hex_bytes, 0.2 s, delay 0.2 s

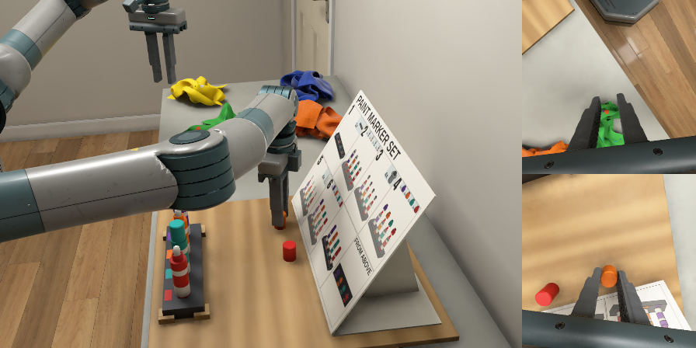R 14 706 1029, 0 100 0, 31 0 95, 26. L -255 502 1347, 0 100 0, -93 0 36, 27. Camera 746, -2 50 86, 100 4 0

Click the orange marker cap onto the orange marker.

8267DC750800800800FFD800800800800800800C99
